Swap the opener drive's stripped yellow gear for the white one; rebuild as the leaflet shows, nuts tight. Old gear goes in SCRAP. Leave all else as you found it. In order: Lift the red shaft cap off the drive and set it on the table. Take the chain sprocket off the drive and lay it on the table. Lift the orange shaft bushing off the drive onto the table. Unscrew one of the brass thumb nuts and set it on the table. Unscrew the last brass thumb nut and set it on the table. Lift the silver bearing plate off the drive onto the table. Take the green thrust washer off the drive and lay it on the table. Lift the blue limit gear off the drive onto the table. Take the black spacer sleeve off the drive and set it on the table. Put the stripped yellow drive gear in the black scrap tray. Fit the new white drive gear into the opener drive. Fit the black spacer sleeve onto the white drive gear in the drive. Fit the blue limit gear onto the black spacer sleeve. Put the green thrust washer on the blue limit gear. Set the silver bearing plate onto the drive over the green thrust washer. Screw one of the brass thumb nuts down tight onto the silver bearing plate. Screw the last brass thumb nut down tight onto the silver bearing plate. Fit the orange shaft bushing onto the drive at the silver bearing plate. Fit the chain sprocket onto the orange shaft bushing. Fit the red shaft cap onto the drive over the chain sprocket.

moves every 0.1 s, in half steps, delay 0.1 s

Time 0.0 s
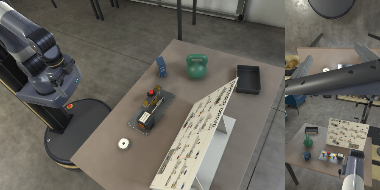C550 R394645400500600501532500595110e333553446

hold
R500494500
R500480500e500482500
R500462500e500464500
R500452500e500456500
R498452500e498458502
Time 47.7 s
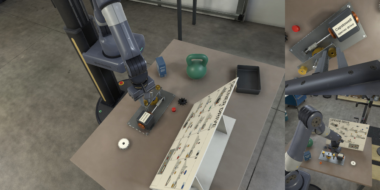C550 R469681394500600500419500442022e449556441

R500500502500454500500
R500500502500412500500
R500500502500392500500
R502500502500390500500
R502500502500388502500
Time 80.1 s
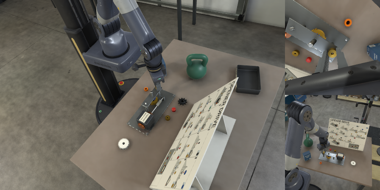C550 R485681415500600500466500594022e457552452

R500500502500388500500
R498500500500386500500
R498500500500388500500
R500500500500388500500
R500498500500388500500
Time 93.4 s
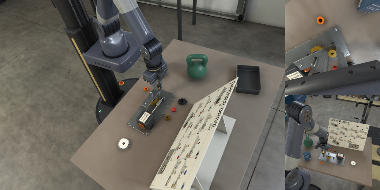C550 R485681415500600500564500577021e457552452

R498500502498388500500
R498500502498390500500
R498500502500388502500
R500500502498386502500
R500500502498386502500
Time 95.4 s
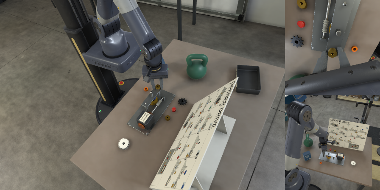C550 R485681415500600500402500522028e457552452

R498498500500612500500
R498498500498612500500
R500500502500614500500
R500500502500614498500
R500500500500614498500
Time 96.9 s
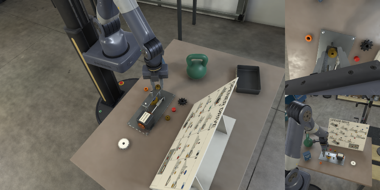C550 R485680415500600500598500479028e457552452

R500500502500614500500
R500500500500614500500
R500498500500612500500
R498498500500612498500
R500500502500610498500
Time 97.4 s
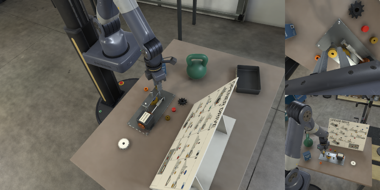C550 R485680415500600500531500405028e457552452

R500500502500610500500
R500500500500614500500
R498498500500606500500
R498500500500564500500
R500500500500524500500
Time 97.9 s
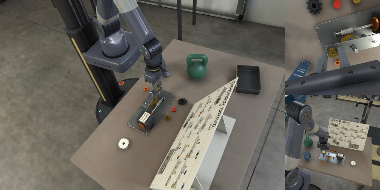C550 R484680415500600500438500421028e457552452

hold
R500498502500500500471
hold
hold
hold
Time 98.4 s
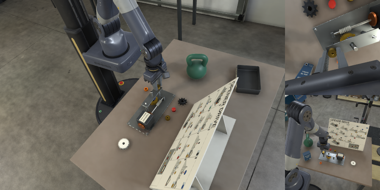C550 R484681415500600500435500424022e457552452

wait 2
R500500502500454500500
R500500502500406500500
R500500502500388500500
R500500502500386500500
R500500502500388500500
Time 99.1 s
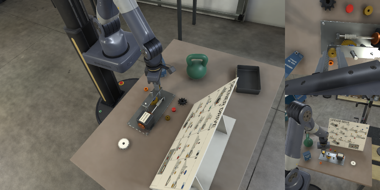C550 R484681415500600500483500401022e457552452

R500500502500386500500
R500500502500386500500
R500500502500386500500
R500500502500388500500
R500500502500388500500
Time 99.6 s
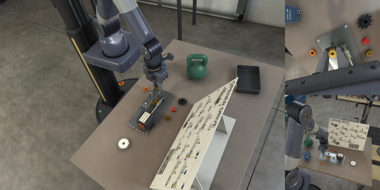C550 R484680415500600500577500436022e457552452

R500500502498386500500
R500500502498386500500
R500500502500384502500
R500500502500386502500
R500500502500386500500
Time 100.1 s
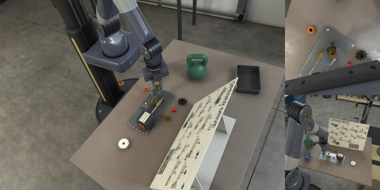C550 R484680415500600500594500534022e457552452

R500500502500386500500
R500500502500386502500
R500500502500386502500
R500500502498388500500
R500500502498386500500
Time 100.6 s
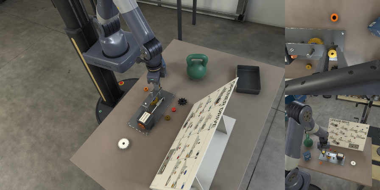C550 R484680415500600501519499598022e457552452

R500500502498386500500
R500500502498386500500
R500500502498386500500
R500500502498388500500
R500500502498388500500
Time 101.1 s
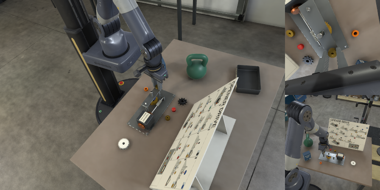C550 R484680415500600501424500565022e457552452

R500500502498388500500
R500500502498386500500
R500500502500392500510
R500500502500434500506
hold
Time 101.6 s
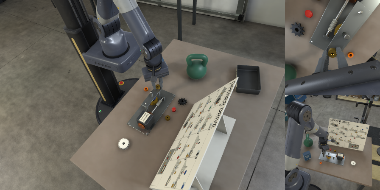C550 R484680415500600500405500469027e457552452

R498498500
R498498500500508500500
R498498500500546500500
R500500500500588500500
R500500500500608500500
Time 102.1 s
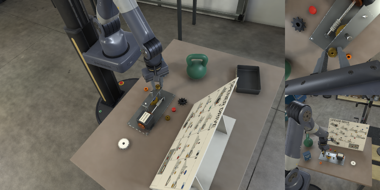C550 R484680415500600500404500472028e457552453

R500500500500612500500
R500500500500612500500
R498500500500614500500
R498498502500612498500
R500498502500612498500
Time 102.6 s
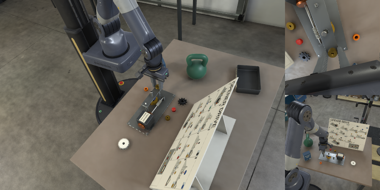C550 R485680415500600500427499568028e457552452

R500500500500610500500
R500500500500612500500
R498498500500612500500
R498498500500614500500
R500500500500612500500
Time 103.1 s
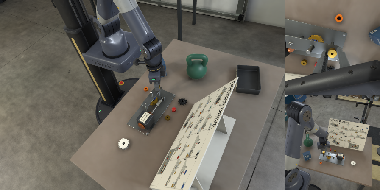C550 R484680415500600500522500598028e457552453

R500500500500604500500
R500500500500564498500
R498500502500522498500
R498498502500504500500
R500498500500500500472
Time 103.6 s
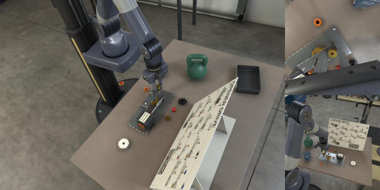C550 R485680415500600500580500560028e457552452

hold
hold
hold
R500500500500494500500
R500498500500458500500
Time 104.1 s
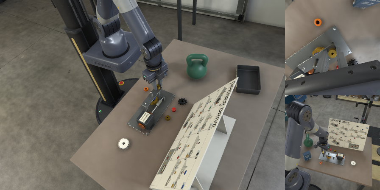C550 R484680415500600500580500560022e456552453

R500496500500422500500
R500494500500404500500
R500494500500408500500
R500494500500440500500
hold
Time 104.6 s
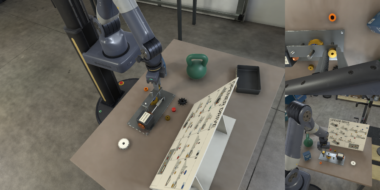C550 R484680415500600500528500596022e456552453

hold
hold
R500494502500456500500
R500496502498414500500
R500498502498398500500
